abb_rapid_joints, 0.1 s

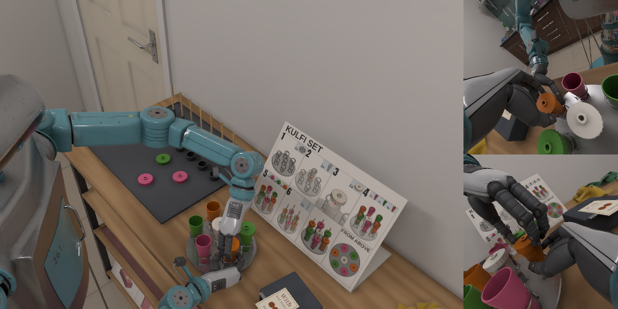R joints 46 25 -74 94 -18 -27 146, 526 55 67, 20 92 -34, 98 -21 0, 16, tips 16 26 124, 16 68 125, 7 45 63. L joints 85 18 -81 59 113 -79 -75, 527 59 121, 0 2 -100, 37 93 2, 54, tips 16 -12 124, 21 -80 125, 4 -80 125. Torso joints 339. Base. Camera 463 -661 1083, 7 74 -67, 100 -9 1
T_ROB_R: MoveAbsJ [45.7,25.4,-73.7,93.9,-18.5,-26.6,146.0], vmax, fine, tool0;
T_ROB_R: g_MoveTo 15.6;
T_ROB_R: Set_thumb [16.1,25.8,124.2];
T_ROB_R: Set_index [16.1,68.1,125.1];
T_ROB_R: Set_middle [6.8,44.8,62.9];
T_ROB_L: MoveAbsJ [85.2,17.6,-81.2,58.5,113.0,-79.0,-75.0], vmax, fine, tool0;
T_ROB_L: g_MoveTo 53.6;
T_ROB_L: Set_thumb [15.7,-11.8,124.3];
T_ROB_L: Set_index [21.2,-80.4,125.4];
T_ROB_L: Set_middle [3.7,-80.5,125.1];
Set_torso [338.6];
Set_base [0.0,0.0,0.0];

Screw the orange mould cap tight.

T_ROB_R: MoveAbsJ [45.8,25.4,-73.7,94.0,-18.4,-26.7,146.0], vmax, fine, tool0;
T_ROB_R: g_MoveTo 0.3;
T_ROB_R: Set_thumb [17.8,49.4,116.3];
T_ROB_R: Set_index [18.6,46.2,117.9];
T_ROB_R: Set_middle [6.8,44.3,63.2];
T_ROB_L: MoveAbsJ [85.3,26.0,-83.2,73.7,108.3,-64.5,-52.2], vmax, fine, tool0;
T_ROB_L: g_MoveTo 55.9;
T_ROB_L: Set_thumb [14.7,-11.9,124.3];
T_ROB_L: Set_index [21.2,-81.5,125.4];
T_ROB_L: Set_middle [3.8,-81.5,125.1];
Set_base [0.1,-0.1,0.0];
